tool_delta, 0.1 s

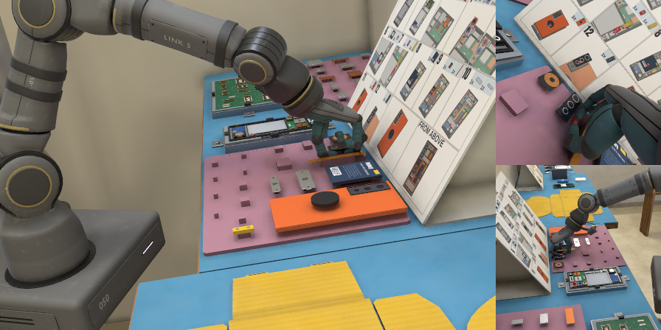R 100 348 788, 2 100 0, 99 -2 17, 4, tips 14 26 90, 16 50 92, 5 37 55. Base. Camera 352, -6 39 92, 99 14 0

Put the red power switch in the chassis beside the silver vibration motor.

R500501490500500500496t500504499i501496498m500500501 B500500500
